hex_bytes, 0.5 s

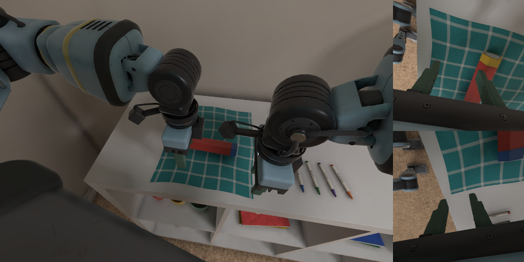R 133 363 160, 1 100 0, 19 0 98, 37. L -28 367 237, 2 100 0, 19 0 98, 62. Base. Camera 1200, 0 77 64, 100 0 0

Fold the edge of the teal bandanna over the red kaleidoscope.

98E7BD8C8800800800A9B97D5878D980A81D7FE6EB800800800
